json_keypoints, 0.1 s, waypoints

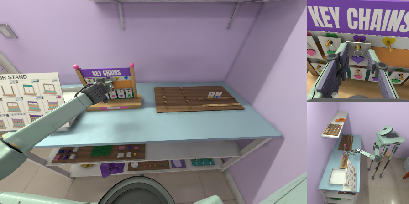R 866 42 211, 93 -15 -34, -16 -99 0, 36. Base. Head -21 42. Camera 234 -30 552, 70 -27 -66, -35 -94 0
{"arm": {"points": [754.5, 60.2, 251.9, 870.3, 69.5, 211.1, 861.4, 14.7, 211.1]}, "base": [0.0, 0.0, 0.000], "head": [-0.362, 0.725]}

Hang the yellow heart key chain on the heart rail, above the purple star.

{"arm": {"points": [762.7, 59.0, 252.3, 878.4, 68.0, 211.1, 869.3, 13.1, 211.2]}, "base": [-0.1, -0.1, 0.000], "head": [-0.360, 0.725]}
